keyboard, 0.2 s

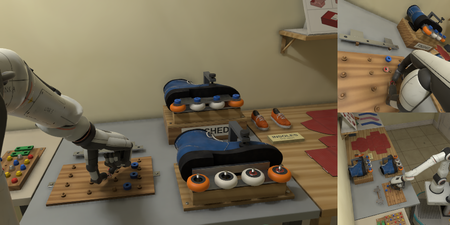R -202 490 710, 0 100 0, 55 0 84, 4, tips 24 47 155, 26 82 157, 9 62 90, -14 59 80, -31 59 73. Base. Camera 516, -2 38 93, 100 5 0

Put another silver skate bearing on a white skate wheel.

> d22 r21 s7 e1 x4 middle 0 1 -1 ring 0 2 -1
